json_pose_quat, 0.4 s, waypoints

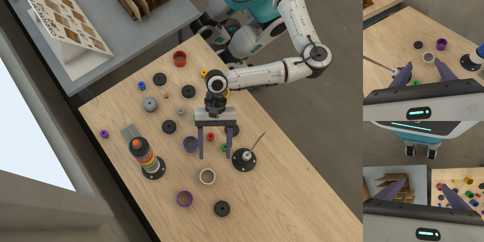R 300 53 298, 0 0 -100, 0 100 0, 128. L 474 643 111, 29 64 -71, 91 -41 0, 78. Base. Camera 632 824 1132, -10 -31 -94, -91 41 -4
{"right": {"position": [0.300, 0.053, 0.298], "rotation": [0.001, 0.000, 1.000, 0.000], "gripper": 0.128}, "left": {"position": [0.474, 0.643, 0.111], "rotation": [0.206, -0.775, -0.504, -0.320], "gripper": 0.078}, "base": [0.000, 0.000, 0.000]}

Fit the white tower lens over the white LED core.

{"right": {"rotation": [0.000, 0.000, 1.000, 0.000]}, "left": {"position": [0.516, 0.676, 0.078], "rotation": [0.231, -0.735, -0.559, -0.308]}}
